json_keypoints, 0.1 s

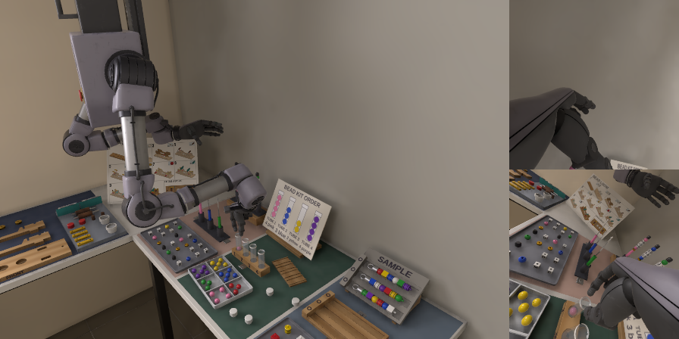R 302 -244 862, 0 0 -100, 7 100 0, 8, tips 14 31 124, 22 63 126, 5 45 63, -12 43 56, -28 40 51. L 344 108 1104, 40 -89 -22, -88 -30 -37, 96, tips 15 12 123, 26 -105 124, 5 -106 125, -16 -106 121, -40 -102 103. Base. Camera -98 -1221 1560, 39 82 -41, 90 -44 -3
{"right": {"points": [302.8, -243.7, 982.4, 301.3, -257.8, 862.5, 303.4, -229.6, 862.4], "thumb": [13.9, 30.7, 124.2], "index": [21.9, 62.9, 125.9], "middle": [5.0, 44.8, 62.8], "ring": [-11.8, 42.7, 55.8], "little": [-27.8, 40.4, 50.7]}, "left": {"points": [296.0, 214.3, 1130.1, 293.0, 89.8, 1082.5, 395.0, 125.2, 1125.1], "thumb": [15.0, 12.1, 123.1], "index": [25.9, -105.4, 124.4], "middle": [5.0, -106.2, 125.3], "ring": [-16.1, -106.0, 121.4], "little": [-39.7, -102.0, 103.2]}, "base": [0.0, 0.0, 0.000]}

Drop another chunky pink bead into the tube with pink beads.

{"right": {"points": [302.8, -243.7, 982.5, 301.3, -258.5, 862.5, 303.5, -229.1, 862.5], "thumb": [14.9, 29.7, 124.2], "index": [21.6, 63.8, 125.9], "middle": [5.0, 43.8, 69.8], "ring": [-11.8, 40.7, 61.8], "little": [-27.8, 39.4, 54.7]}, "left": {"thumb": [15.0, 12.0, 123.1], "ring": [-16.2, -106.1, 121.3]}, "base": [-0.1, 0.0, 0.000]}
